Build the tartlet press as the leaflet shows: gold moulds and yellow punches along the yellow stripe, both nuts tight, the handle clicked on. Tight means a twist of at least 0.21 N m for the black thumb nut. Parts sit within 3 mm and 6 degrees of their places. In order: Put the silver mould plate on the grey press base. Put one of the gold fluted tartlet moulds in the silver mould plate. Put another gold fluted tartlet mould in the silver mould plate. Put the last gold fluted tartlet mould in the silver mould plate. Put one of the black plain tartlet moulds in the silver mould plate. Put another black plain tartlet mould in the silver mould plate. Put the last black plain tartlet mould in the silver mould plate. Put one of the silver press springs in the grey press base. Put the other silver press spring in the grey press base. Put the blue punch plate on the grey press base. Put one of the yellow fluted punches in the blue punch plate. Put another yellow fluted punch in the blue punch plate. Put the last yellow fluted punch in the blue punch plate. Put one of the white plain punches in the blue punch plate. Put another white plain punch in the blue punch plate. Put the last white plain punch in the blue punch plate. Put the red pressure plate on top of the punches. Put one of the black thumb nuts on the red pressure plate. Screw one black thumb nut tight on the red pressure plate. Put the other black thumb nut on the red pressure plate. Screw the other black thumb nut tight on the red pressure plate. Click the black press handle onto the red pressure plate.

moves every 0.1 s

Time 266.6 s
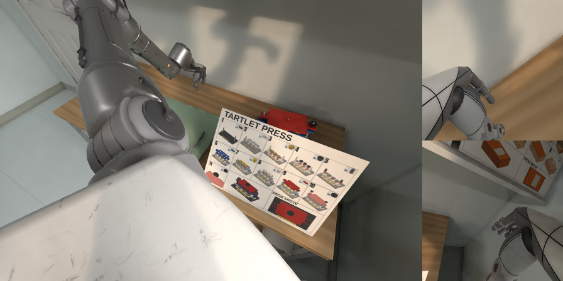C553 R616527290500600500585500553104t509490633i525612635m507613635r489613631e625503199 L484641448500600500454500411025t514478634i516420635m507453580r489457571e435534370 E558553

L454504499500480500500
L454504498501480500500
L454504497501480500500
L453504497500480501500
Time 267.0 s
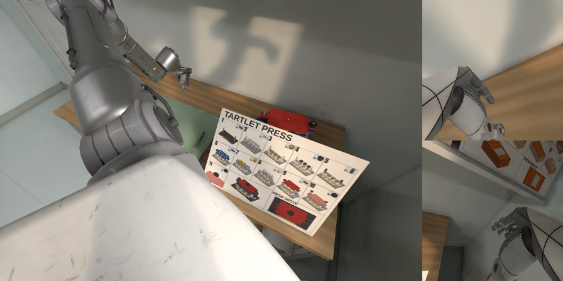C553 R616527290500600500585500553104t509490633i525612635m507613635r489613631e625503199 L465643448501600500482500402025t514478634i516420635m507453580r489457571e429533367 E558553

L454504496500481501500
L453505496500481500500
L453504497500480500500
L453504497500480500500
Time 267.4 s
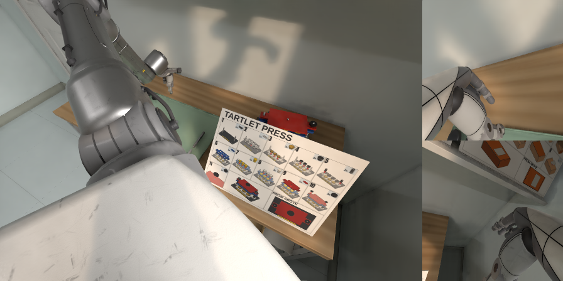C553 R616527290500600500585500553104t509490633i525612635m507613635r489613631e625503199 L446645448501600500511500401025t514478634i516420635m507453580r489457571e427531365 E558553

L454504496500480501500
L453504496500480501500
L455504496500481501500
L462509497500484501500
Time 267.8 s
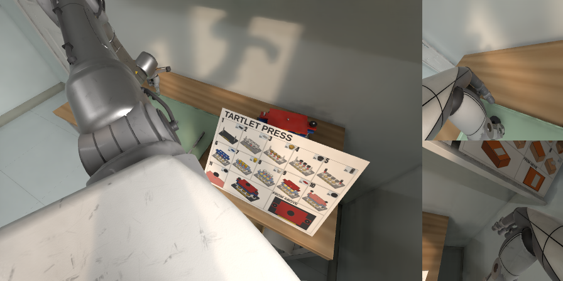C553 R616527290500600500585500553104t509490633i525612635m507613635r489613631e625503199 L426647447501600500538500408025t514478634i516420635m507453580r489457571e426531364 E558553

L472513497500488501500
L485509498
L495502498501498501500
hold
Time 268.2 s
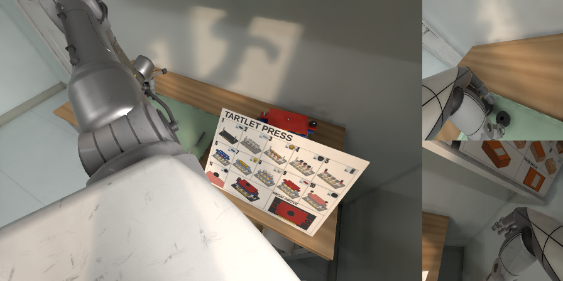C553 R616527290500600500585500553104t509490633i525612635m507613635r489613631e626503199 L421651447500600500545500411025t514478634i516420635m507453580r489457571e426534365 E558553

L500499498500500500500
L500499498
hold
hold
hold
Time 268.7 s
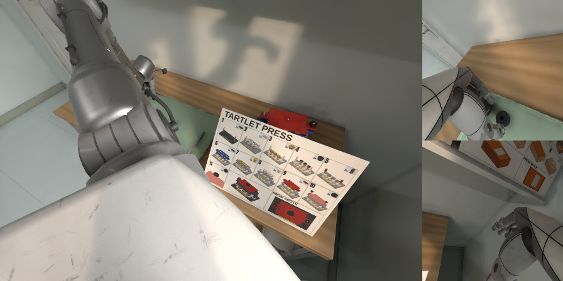C553 R616527290500600500585500553104t509490633i525612635m507613635r489613631e625503199 L421650447500600500545500411025t514478634i516420635m507453580r489457571e426534365 E558553

hold
L500498498
hold
L500499498
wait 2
L500508497
L501516496500499500500t500498500i500502500
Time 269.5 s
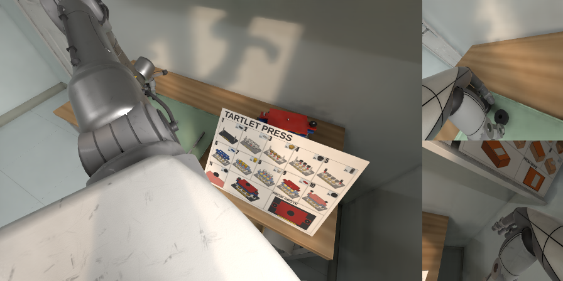C553 R616527290500600500585500553104t509490633i525612635m507613635r489613631e625503199 L421653446500600500545500411025t514478634i516420635m507453580r489457571e426535365 E558553

L501518497t501495500i500506500
L500513499t501492500i500509500
L500506499t501490500i500510500
Lt501495501i500506500
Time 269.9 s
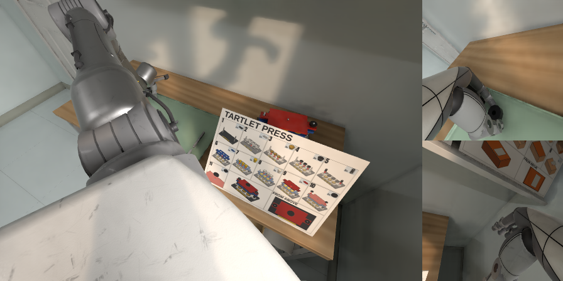C553 R616527290500600500585500553104t509490633i525612635m507613635r489613631e626503199 L422658446500600500546500411013t515470634i516428636m507453580r489457571e426540366 E558553

Lt500501500
Lt500496498i501509497m500500499r500500499
L500498498t501489497i502513496m500500496r500500497
L506489496501503500500t501486496i502513496r500500497
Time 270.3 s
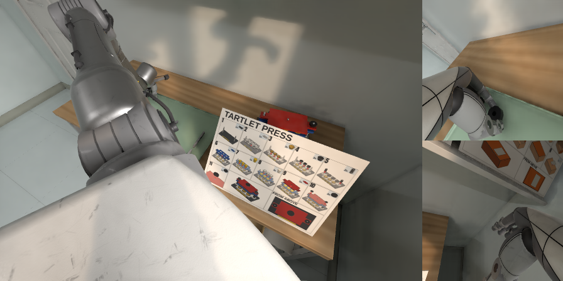C553 R616527290500600500585500553104t509490633i525612635m507613635r489613631e626503199 L422657446500600500546500411013t515471634i516432635m507453577r489457569e426540366 E558553

L515479492501506500500t501484496m500500497r500500497
L529478486500511500500t501484496i502512497m500500497r500500497
L543482480500516500500t501485496m500500497r500500497
L550486478500518500500t501486496i502513496m500500497r500500497
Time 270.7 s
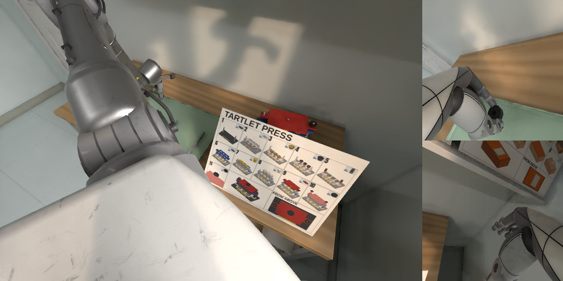C553 R616527290500600500585500553104t509490633i525612635m507613635r489613631e626503199 L436650440499600501529501404012t515470634i517430636m507453574r489457565e425531364 E558553

L551487478499519499500t501487497i502514496m500500497r500499497
L552487478499519499500t501487497m500500497r500499497
L551487478499519499500t501487497m500500497
L551486478499519499500t501486496m500500497r500499498
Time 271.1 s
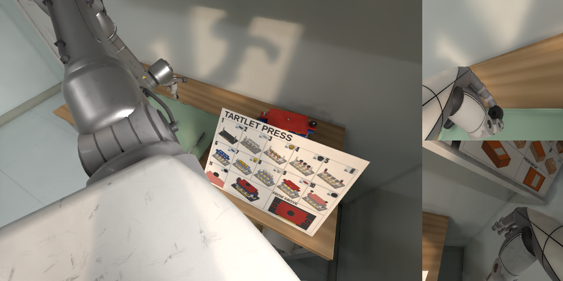C553 R616527290500600500585500553104t509490633i525612635m507613635r489613631e625503199 L457645431499600500502500400012t515470634i517431635m507453570r489456562e426525363 E558553

L552486477499519499500t501486496m500499498
L552486478500519499500t501486496r500498499
L551487478500519499500t501486497m500499499
L551487479500519499500t501486497
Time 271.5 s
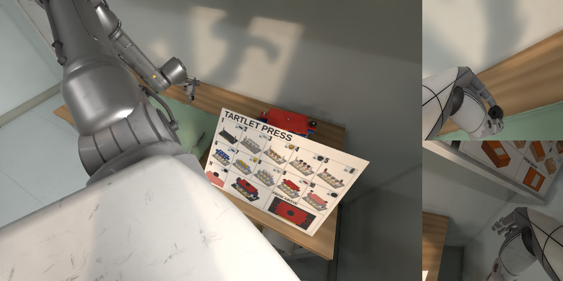C553 R616527290500600500585500553104t509490633i525612635m507613635r489613631e625503199 L479640423500600501475500403013t515470634i517431635m507451568r489454561e426523362 E558553

L551487478499519499500t501486497
L551486478499519500500t501486496
L551486478500519500500
L551486478500519499500
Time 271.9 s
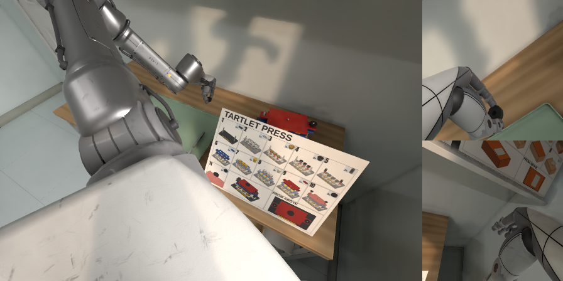C553 R616527290500600500585500553104t509490633i525612635m507613635r489613631e625503199 L501635414499600500449500414013t515470634i517431635m507451568r489453561e428524364 E558553

L550487478500519499500
L550486478500518499500e510512509
L551487478500518499500e514513511
L552486478500519500500
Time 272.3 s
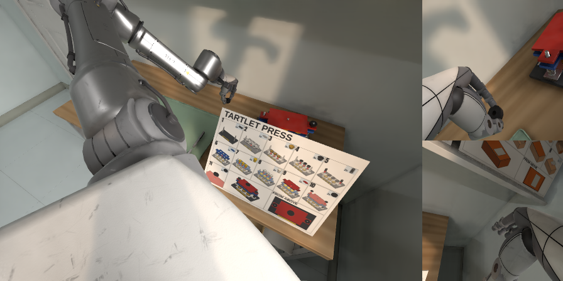C553 R616527290500600500585500553104t509490633i525612635m507613635r489613631e625503199 L523629405500600500428500430013t515470634i517431635m507451568r489453561e431529367 E558553

L550487478500519500500
L550486478500519500500
L551486477500518500500
L551486477500518499500
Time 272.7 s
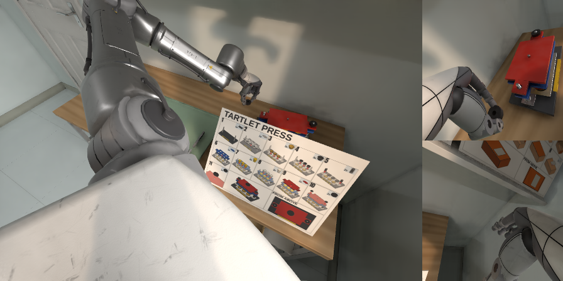C553 R616527290500600500585500553104t509490633i525612635m507613635r489613631e625503199 L544624396500600500412500452013t515470634i517431635m507451568r489453561e440535373 E558553

L549487479500518499500
L541494482500515500500
L530501486500511500500
L516503492500506499500
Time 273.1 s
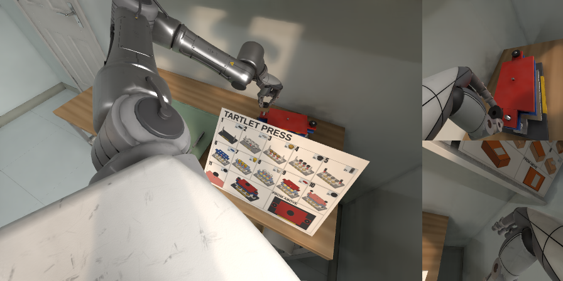C553 R616527290500600500585500553104t509490633i525612635m507613635r489613631e625503199 L559623390500600499404499471013t515470634i517431635m507451568r489453561e451540377 E558553

hold
hold
L499498498501500500500
hold
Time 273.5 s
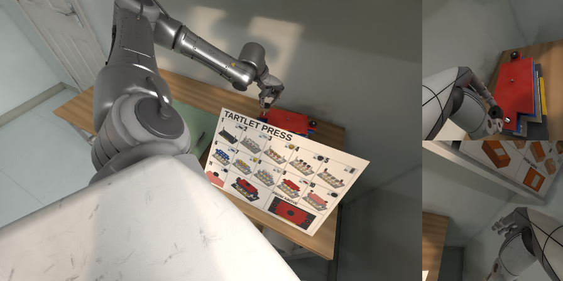C553 R616527290500600500585500553104t509490633i525612635m507613635r489613631e625503199 L560623389500600500404500472013t515470634i517431635m507451568r489453561e452541377 E558553

hold
hold
L499499499
hold
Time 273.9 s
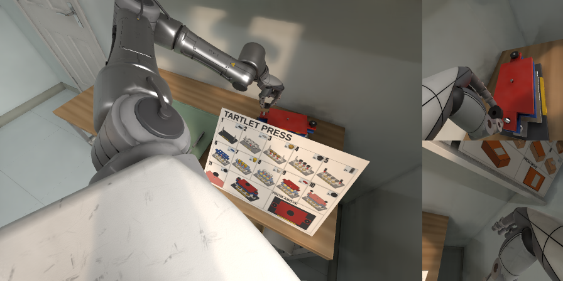C553 R616527290500600500585500553104t509490633i525612635m507613635r489613631e625503199 L560623389500600500404500472013t515470634i517431635m507451568r489453561e452541377 E558553

L498499500
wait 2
L500499498
hold
L500504498
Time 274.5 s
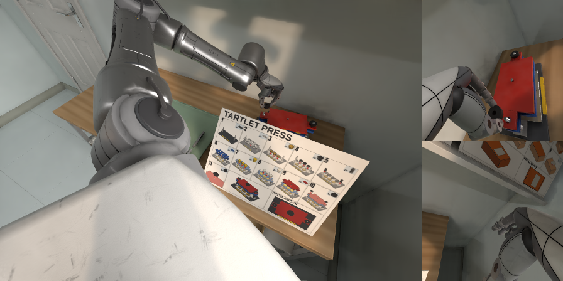C553 R616527290500600500585500553104t509490633i525612635m507613635r489613631e625503199 L560623390500600500404500472013t515470634i517431635m507451568r489453561e452541377 E558553

L500512497
L500517496
L499517497
L499514498
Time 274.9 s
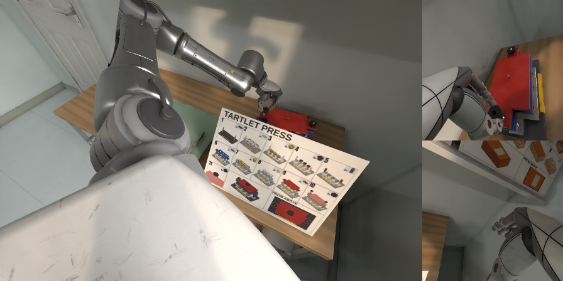C553 R616527290500600500585500553104t509490633i525612635m507613635r489613631e625503199 L560629389500600500404500472013t515470634i517431635m507451568r489453561e453545378 E558553

L500511498
L500507499500500500500
hold
L499500498
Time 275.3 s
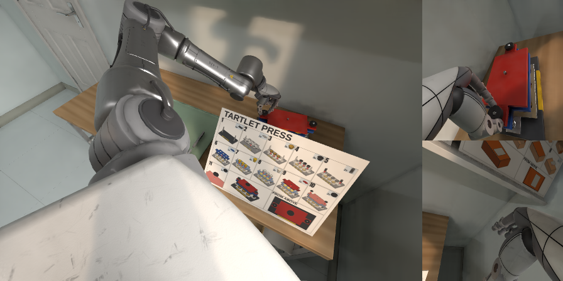C553 R616527290500600500585500553104t509490633i525612635m507613635r489613631e625503199 L560633389500600500404500472013t515470634i517431635m507451568r489453561e454547378 E558553

hold
hold
L499500499500512500500t504479493i503520493
L499500498500523500500t504475492i503523491e513481502
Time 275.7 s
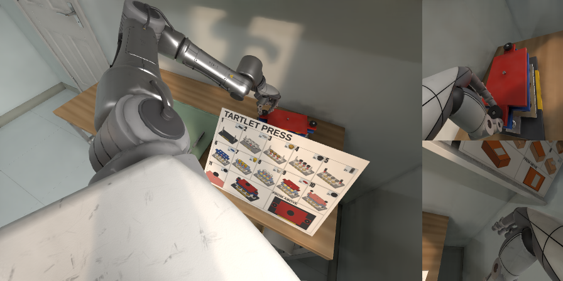C553 R616527291500600500585500553104t509490633i525612635m507613635r489613631e625503199 L560633389500600500403500478012t515469634i517431635m507451568r489453561e454546378 E558553

L499500499500528500500t504475492i504525491
L500500500500528501500t504475492
L500500500500528501500
L500500499500528501500e519501503
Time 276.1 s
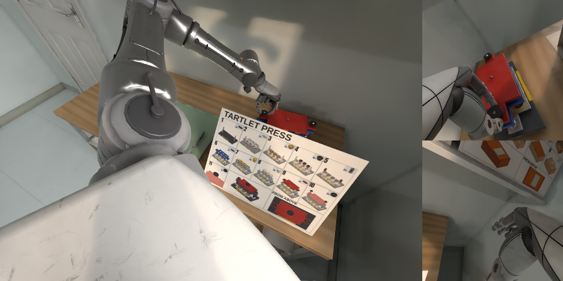C553 R616527291500600500585500553104t509490633i525612635m507613635r489613631e625503200 L560633390500600500402500518012t515469634i518431635m507451567r489453561e461538380 E558553

L500500499500529500500
L500500499500536501500
L500500499500544501500e531526505
L500500499499549501500
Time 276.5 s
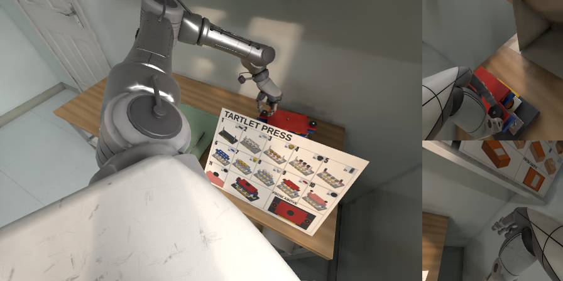C553 R616527291500600500585500553104t509490633i525612635m507613635r489613631e625503200 L560633389500600501423500564012t515469634i518431636m507451567r489453561e469544381 E558553

L501500499499550501500e545523501
L501500499499550501500
L501500498500549501500
L501500498501549501500e550513494
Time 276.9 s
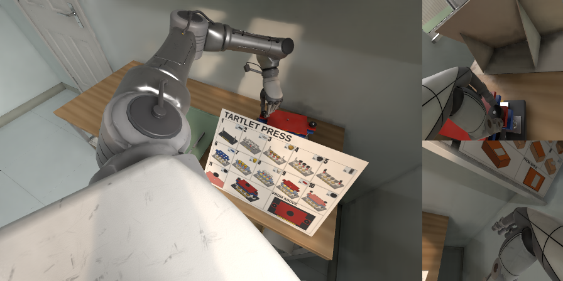C553 R616528291500600500585500553104t509490633i525612635m507613635r489613631e625503199 L560634389501600500484501599012t515469634i519431636m507451567r489453561e486553380 E558553

L501500498501550501500
L501500498501549502500
L501500498501546502500t504481494i501519493e537506491
L501499498501530501500t501493498i500507498
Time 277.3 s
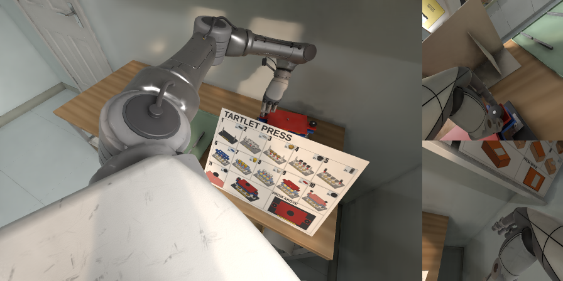C553 R616527290500600500585500553104t509490633i525612635m507613635r489613631e625503199 L559633389501600499551500586012t515469634i518431636m507451567r489453561e501555377 E558553

L501499498501512501500t500501500i501500500
Li501500500
Lt500501500i501500500
Lt500501500
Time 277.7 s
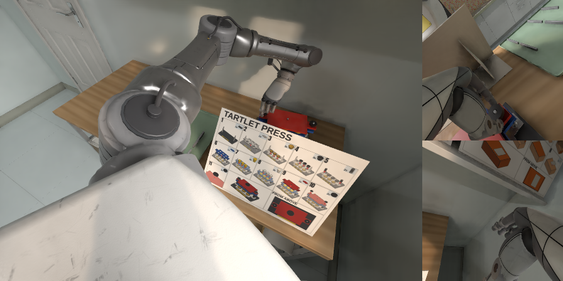C553 R615527290500600500585500553104t509490633i525612635m507613635r489613631e625503199 L560633389500600500560500580015t515471634i519429636m507451567r489453561e503554377 E558553

Lt499503500i500498500
Lt499506500i499494499m500501504r500501503
Lt499504500i498493499m500502507r500502506
Li498496500m500502508r500503507
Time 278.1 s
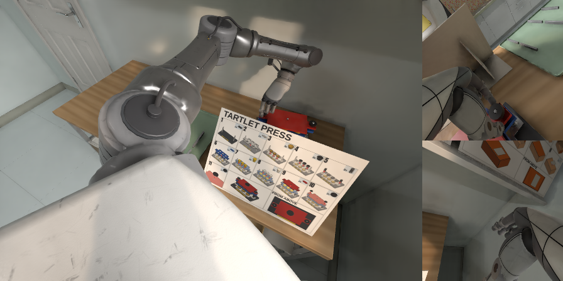C553 R615527290500600500585500553104t509490633i525612635m507613635r489613631e624503199 L560633389500600500560500580021t514476634i518423635m507453572r489455564e502554377 E558553

L499499498500497500500m500500507r500501506
L499499498500480500500i499501500m500500505r500501504
L499499499500462500500r500500503
L499499500500453500500m499500502e474498506
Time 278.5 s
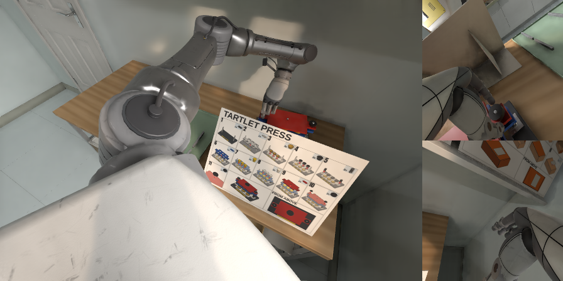C553 R615527290500600500585500553104t509490633i525612635m507613635r489613631e624503199 L559633389499600500536500593022t514476634i516423635m507453579r489457570e498555378 E558553

L499499499500450499500
L499498499500450499500e461490506
L499497499500450499500
L500497499500450499500
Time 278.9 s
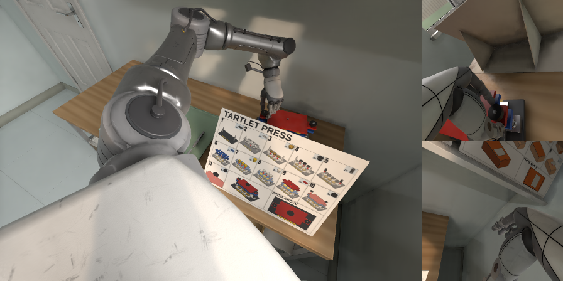C553 R615527290500600500585500553104t509490633i525612635m507613635r489613631e625503199 L560633389499600501466499594022t514476634i516422635m506453580r489456571e482550380 E558553

L499498498500450499500t500499500i500501500e459484500
L499498499500450498500t501496500i500505500
L499498499500453498500e471477497
L499499498500470498500t501496500i500505500
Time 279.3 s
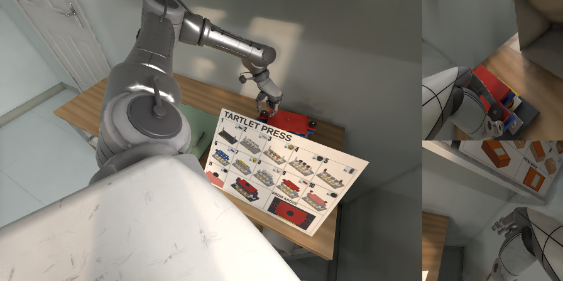C553 R616528290500600500585500553104t509490633i525612635m507613635r489613631e625503199 L560634389498600500417498556018t515474634i516425635m506453580r489456571e467542380 E558553

L500498497500492498500t501497500i500504500
L500499498500518499500t501497500
L500499499500538499500t500496499i500505499
L500499499500548499500t501487497i502513496m500500497r500500497e537523503
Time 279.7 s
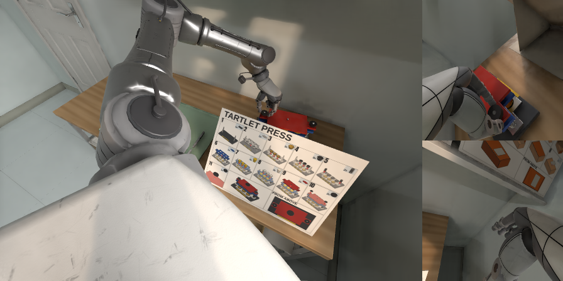C553 R616527291500600500585500553104t509490633i525612635m507613635r489613631e625503199 L560634389500600500423500563013t515471634i517429636m506453580r489456571e469545380 E558553

L500499498500550500500t502479493i503521492
L501498498500550501500t501479493i503521492m501500496r500500497
L501498498500550501500t502478493i503522492m501500497r500500497
L500498498500550501500t502477493i504523492m500500497r500500497e552515494
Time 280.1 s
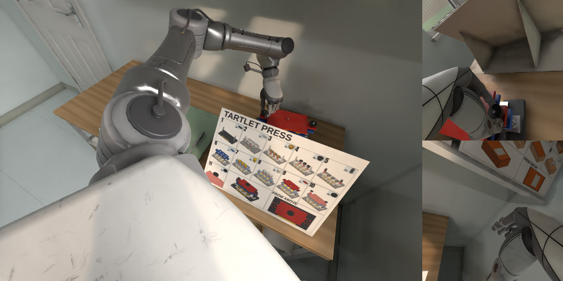C553 R616527290500600500585500553104t509490633i525612635m507613635r489613631e625503199 L559633389501600500484500599011t515469633i516431635m507453575r489456567e485552380 E558553

L500498498500550501500t502477493m500500497r500500497
L501498498501550501500t501479493i503520493m500500497r500499497e545507491
L501498498501547501500t501485496i502515496r500500498
L501498498501530501500t500495499i500505499m500500501r500500501
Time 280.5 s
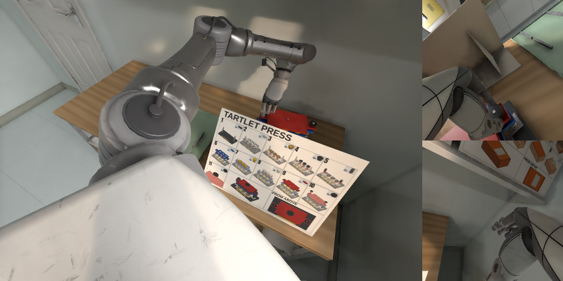C553 R615527290500600500585500553104t509490633i525612635m507613635r489613631e624503199 L559634389501600499551500586011t515469634i516431635m507453572r489456563e500555377 E558553

Lt500501500i501500500m500500502
hold
Lt500501500i500500499
Lt500501500
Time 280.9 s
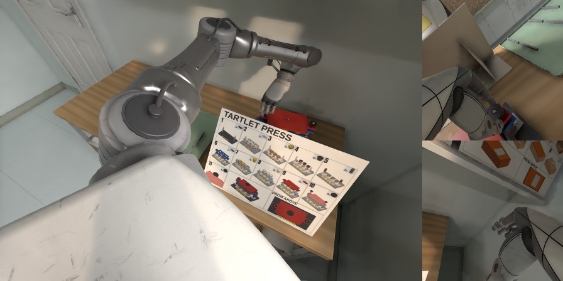C553 R615527290500600500585500553104t509490633i525612635m507613635r489613631e625503199 L560634389500600500559500580014t515471634i517429635m507453574r489456565e502555377 E558553

Lt500503500i500498500
Lt499504500i500496500
Li500496500
Li500498500m500500502r500501502
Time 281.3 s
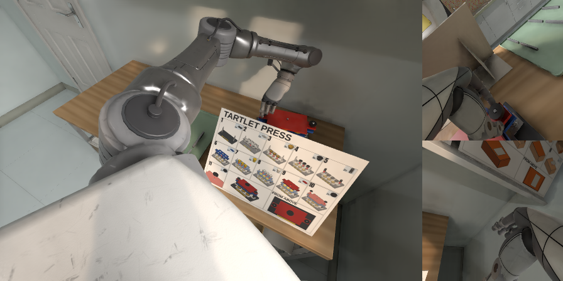C553 R615527290500600500585500553104t509490633i525612635m507613635r489613631e624503199 L560633389500600500559500580019t514475634i517425635m507453574r489456565e502555377 E558553

L499499498500497500500i500499500m500500504r500501504
L499499498500481500500t500501500m499500505r500500505
L499499499500462500500i500499500e483497504
L498498500500452500500r500500502
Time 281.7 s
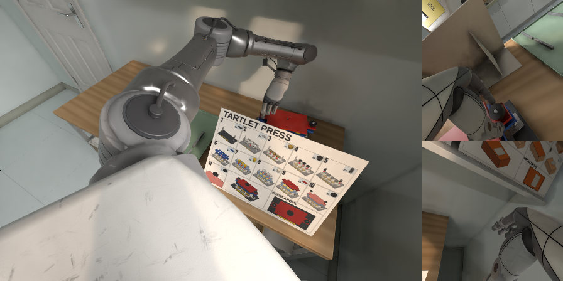C553 R615527290500600500585500553104t509490633i525612635m507613635r489613631e624503199 L560634389500600500536500593021t514475634i517424635m507453579r489456570e498555378 E558553

L498498499500450500500i499499500m500500501
L499498499500450499500r500500501
L499498499500450499500e458487504
Re500502501 L499498499500450499500
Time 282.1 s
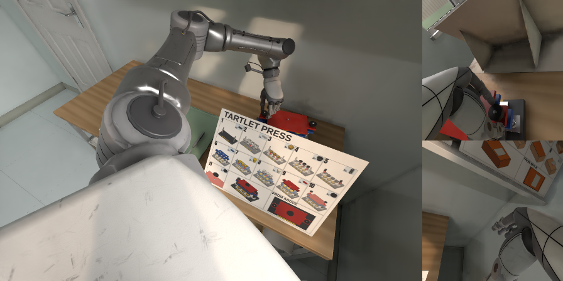C553 R615528290500600500585500553104t509490633i525612635m507613635r489613631e625503199 L560635389499600501465499594022t514476634i516422635m507453580r489457571e482552380 E558553

L499498499500450499500t500499500e460483501
L498500498500450498500t501496500i500504500
L499498499500453498500
L499499498500470498500t501497500e485486498
